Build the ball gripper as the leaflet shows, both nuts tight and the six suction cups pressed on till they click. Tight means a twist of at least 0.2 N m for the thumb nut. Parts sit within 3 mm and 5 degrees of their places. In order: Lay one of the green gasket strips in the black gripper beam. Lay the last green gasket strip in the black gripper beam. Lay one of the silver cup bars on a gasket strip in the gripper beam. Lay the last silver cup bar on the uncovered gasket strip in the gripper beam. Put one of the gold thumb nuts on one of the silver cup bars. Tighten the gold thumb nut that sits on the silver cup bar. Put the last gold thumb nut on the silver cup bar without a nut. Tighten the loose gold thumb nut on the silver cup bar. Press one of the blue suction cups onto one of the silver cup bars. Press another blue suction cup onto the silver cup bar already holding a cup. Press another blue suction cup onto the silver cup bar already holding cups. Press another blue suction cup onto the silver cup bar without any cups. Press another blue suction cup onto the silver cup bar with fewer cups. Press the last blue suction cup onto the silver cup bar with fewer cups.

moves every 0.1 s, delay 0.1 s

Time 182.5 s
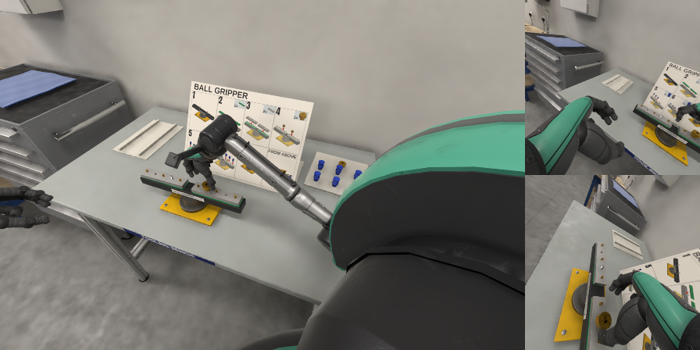C544 R458613361500600500429500570071t513500624i524586626m507586625r490540566l479539559e543597306 L386597320566564539551500414040t515481624i524425625m507426625r490460566l478461559e416591216 E458543

R490499498t501507501
R491498492
R494497486t499506500
R504497488
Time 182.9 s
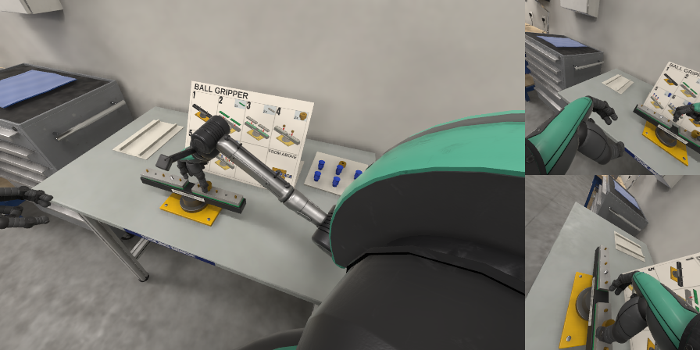C544 R455613359500600500429501571068t516503624i524586626m507586625r490540566l479539559e541597306 L386597320566564539551500414040t515481624i524425625m507426625r490460566l478461559e416591216 E458543

R514499495
R519500503
R517500508t500499500
R511500507
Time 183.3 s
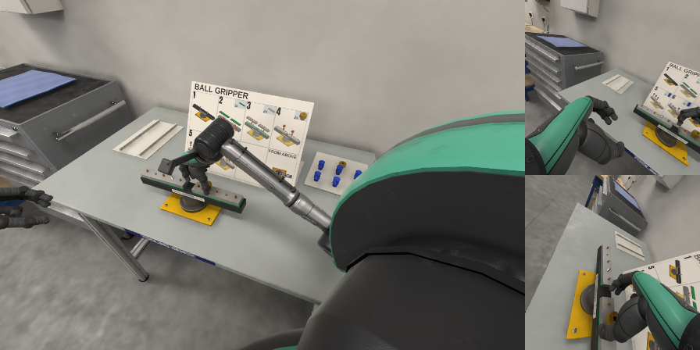C544 R458612356500600500429500571063t515508624i524586626m507586625r490540566l479539559e545598305 L386597320566564539551500414040t515481624i524425625m507426625r490460566l478461559e416591216 E458543

R504500504
hold
hold
hold
